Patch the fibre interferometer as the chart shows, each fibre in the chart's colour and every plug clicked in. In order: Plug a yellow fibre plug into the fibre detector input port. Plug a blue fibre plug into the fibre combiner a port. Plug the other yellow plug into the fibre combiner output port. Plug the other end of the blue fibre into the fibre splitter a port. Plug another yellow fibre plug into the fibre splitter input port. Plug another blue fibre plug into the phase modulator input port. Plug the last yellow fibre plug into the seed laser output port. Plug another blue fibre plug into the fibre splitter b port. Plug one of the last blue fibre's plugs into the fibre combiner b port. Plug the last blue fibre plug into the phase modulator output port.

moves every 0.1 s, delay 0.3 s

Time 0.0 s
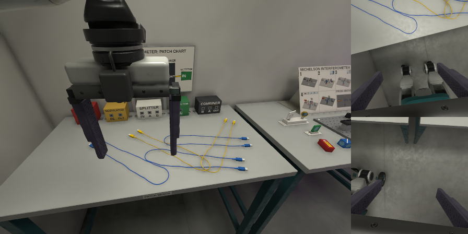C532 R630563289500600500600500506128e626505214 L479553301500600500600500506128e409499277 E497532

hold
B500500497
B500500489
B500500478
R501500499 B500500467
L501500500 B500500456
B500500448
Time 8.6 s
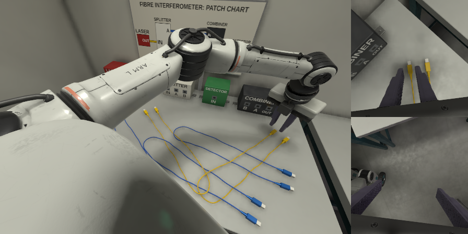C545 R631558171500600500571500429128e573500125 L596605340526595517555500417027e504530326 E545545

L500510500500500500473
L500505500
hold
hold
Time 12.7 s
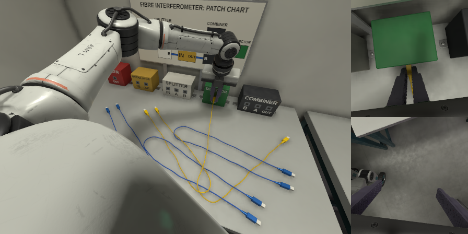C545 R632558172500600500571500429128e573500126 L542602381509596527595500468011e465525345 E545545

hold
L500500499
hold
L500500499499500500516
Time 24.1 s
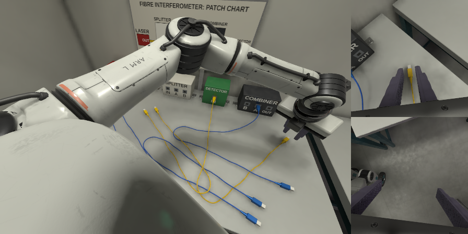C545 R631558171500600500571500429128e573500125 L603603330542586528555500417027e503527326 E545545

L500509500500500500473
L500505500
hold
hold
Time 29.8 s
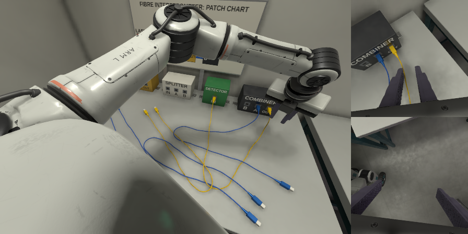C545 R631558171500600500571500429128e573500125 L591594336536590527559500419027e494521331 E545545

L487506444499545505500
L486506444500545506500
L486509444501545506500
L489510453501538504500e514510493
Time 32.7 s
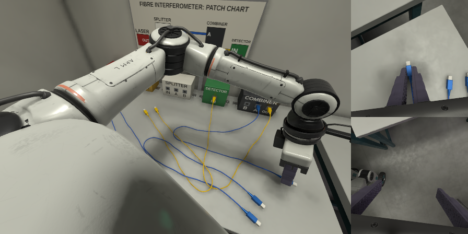C545 R631558171500600500571500429128e573500125 L577603292525595482442500418011e492529335 E545545

L455498549500472501500e446493516
L455499549500471501500e447496511
L455499549500471501500e448498507
L454499550500471501500e449500503
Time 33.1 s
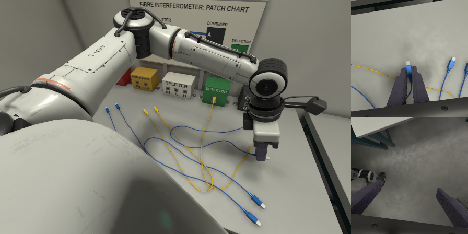C545 R631558171500600500571500429128e573500125 L561600309531595492473500404011e475525342 E545545

L455499550500471501500e453501499
L455500549500471501500e454505497
L455499549500471501500e458504494
L455499549500471501500
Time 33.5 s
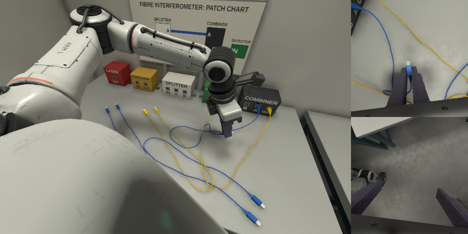C545 R631558171500600500571500429128e573500125 L541600331531595505518500402011e450524345 E545545

L455499549500471501500
L455499550501471501500
L456499550501471501500
L457501553501472500500e480504492
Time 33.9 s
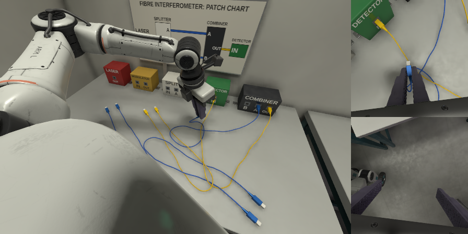C545 R631557171500600500571500429128e573500125 L520599353525595518559499420011e431526342 E545545

L460504553500474500500e488503495
L472506544500480500500e497503499
L485508531501488501500e504500502
L495506517501494501500
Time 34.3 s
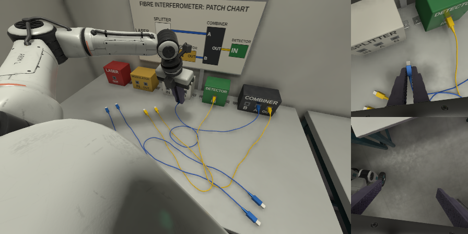C545 R631558171500600500571500429128e573500125 L499600379514595527590499457011e418530338 E545545

L500503507
hold
hold
hold
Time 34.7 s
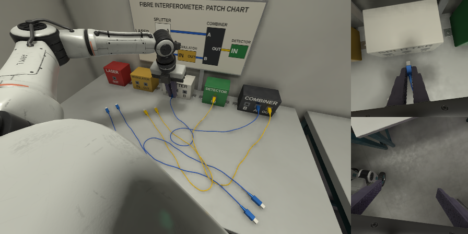C545 R631558171500600500571500429128e573500125 L494602388510595529595500469011e419530339 E545545

hold
L502499505
L503499509
L503500510
L503500508
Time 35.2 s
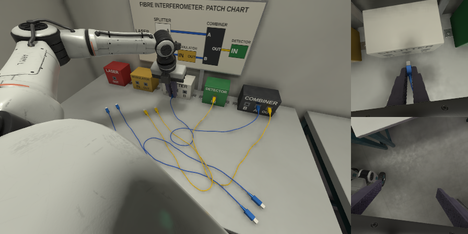C545 R631558171500600500571500429128e573500125 L495602388510595529595500468011e420530339 E545545

L503500507
L503500508
L503500508
L504499510
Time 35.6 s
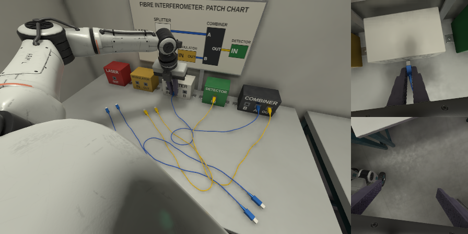C545 R631558171500600500571500429128e573500125 L496602393510595529595500468011e423530340 E545545

L505500513
L505500515
L505500516
L504500512
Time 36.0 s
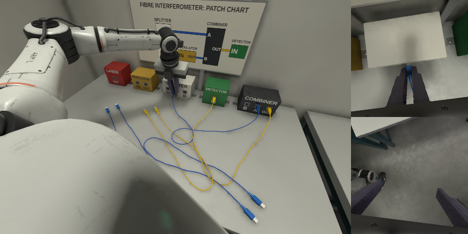C545 R631558172500600500571500429128e573500126 L497602395509596527595500468011e426529342 E545545

L502500505
L500500499
L500500498
L500499498
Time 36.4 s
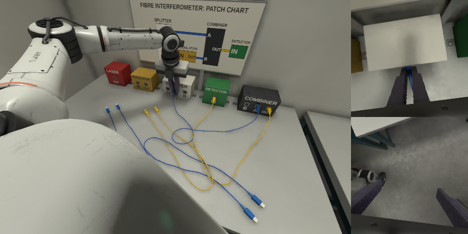C545 R631558171500600500571500429128e573501126 L497602396509596526595500468011e427529342 E545545

L500499498
hold
L500499498500500500516
hold
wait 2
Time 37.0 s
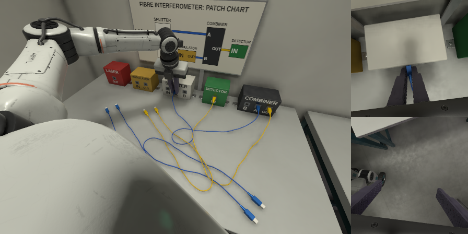C545 R631558171500600500571500429128e573500125 L497602395510595529595500468011e424530341 E545545

hold
hold
L500499500
L499494498
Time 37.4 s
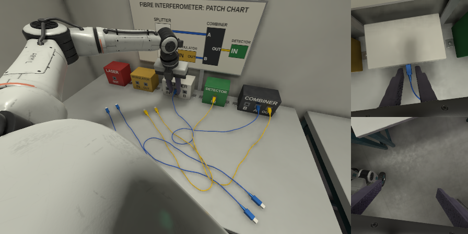C545 R631558171500600500571500429128e573500125 L497602395510595529595500468027e424530341 E545545

L498487495
L494484491500496500500
L489485486500490500500
L479492476500479500500
L469501468500468500500
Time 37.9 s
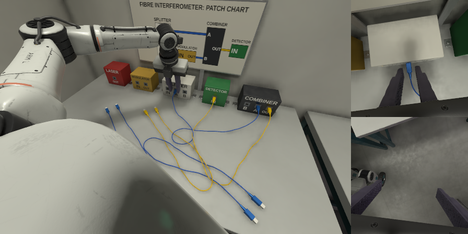C545 R631558171500600500571500429128e573500125 L496597393509595530596500471027e422529340 E545545

L466508465500463500500e484503492
L467513466499464500500e487503493
L474514474499472500500
L483513484499482501500
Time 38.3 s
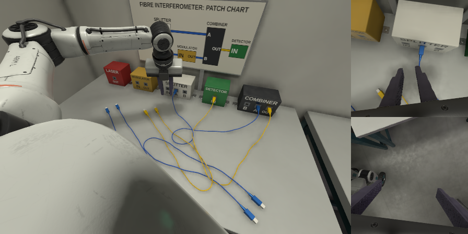C545 R631558171500600500571500429128e573500125 L486596382499595531600499506027e416530337 E545545

L492509492499491501500
L498504497
hold
hold
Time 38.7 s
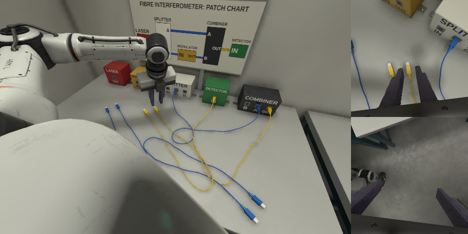C545 R631558171500600500571500429128e573500125 L476602372487595528591500542027e412532335 E545545

L499508501500499500500
L499516500
L499519500
L499518500
L499514500
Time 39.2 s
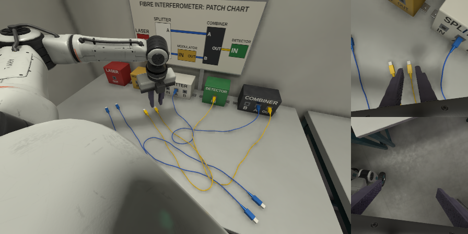C545 R631558171500600500571500429128e573500125 L476604372487595528590500544027e412532335 E545545

L500510500500500500473
hold
L501501500
hold
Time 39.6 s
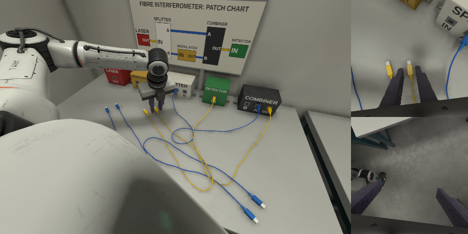C545 R631558171500600500571500429128e573500125 L475611372486595528590500544027e413533336 E545545

hold
hold
L500498500
L500492500
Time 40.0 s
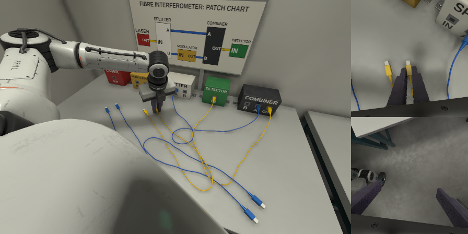C545 R631558171500600500571500429128e573500125 L475612372486595528590500544011e413533336 E545545

L500484500
L501478502500504500500
L503477506500510500500
L506481515500521500500
L510488523500532500500
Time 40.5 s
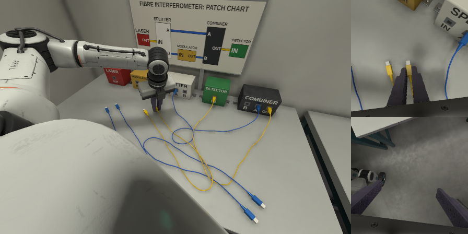C545 R631558171500600500571500429128e573500125 L476607372487595528590500543011e412533335 E545545

L513495529500537500500
L514500532500537500500e500496499
L513503529501529500500e503496502
L510505523501519500500
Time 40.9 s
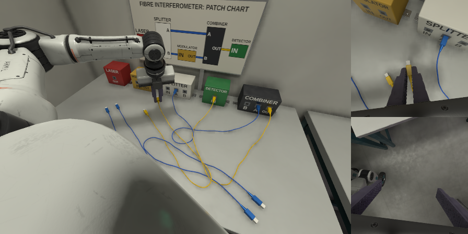C545 R631558171500600500571500429128e573500125 L478600378496595530599500513011e410533334 E545545

L505505513501509500500
L502502505
L500501501500500500500
L500501500
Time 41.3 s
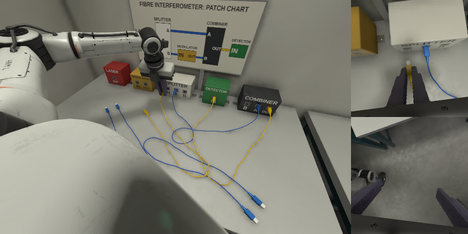C545 R631558171500600500571500429128e573500125 L483601390509595529595500470011e412532335 E545545

hold
hold
L501501504
L502501509
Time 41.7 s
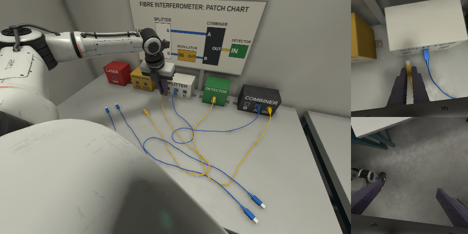C545 R631558171500600500571500429128e573500125 L484602392510595529595500468011e412532335 E545545

L503501510
L503500508
L502499507
L502499508
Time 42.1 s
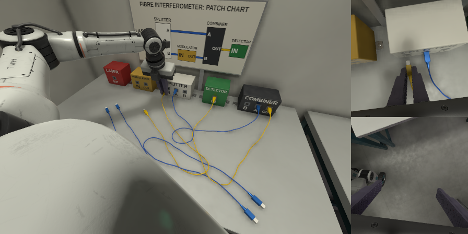C545 R631558171500600500571500429128e573500125 L485602394510595529595500468011e414531336 E545545

L503500508
L503501510
L504501512501500500500
L504501514
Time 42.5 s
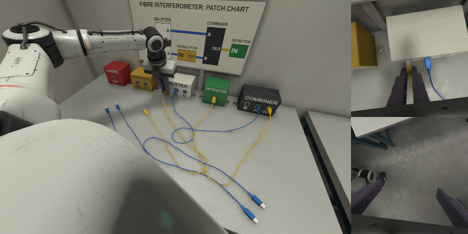C545 R631558171500600500571500429128e573500125 L486602397510595529595500468011e416531337 E545545

L504501513
L504501512
L501501506
L499501500
